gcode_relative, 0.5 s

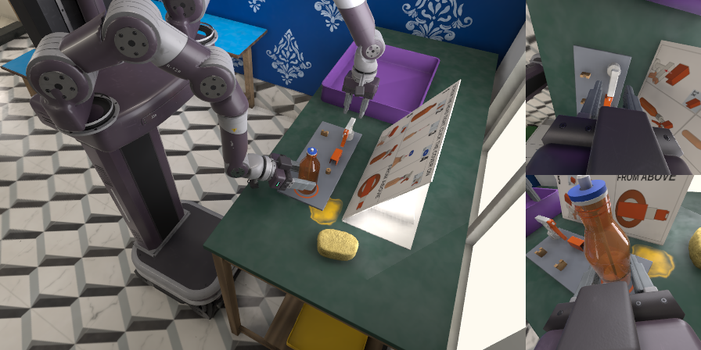R 463 117 59, 72 54 -43, 60 -80 0, 55. L 499 390 124, 0 -1 -100, 100 0 0, 40. Base. Camera 656 -504 814, -31 57 -76, 88 48 0

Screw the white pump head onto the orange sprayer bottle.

T1 G91 G1 X0.0 Y0.0 Z0.0 A0.0 B0.0 C0.0 S40.5
T2 G91 G1 X0.2 Y0.5 Z-22.5 A0.4 B0.3 C0.0 S40.1
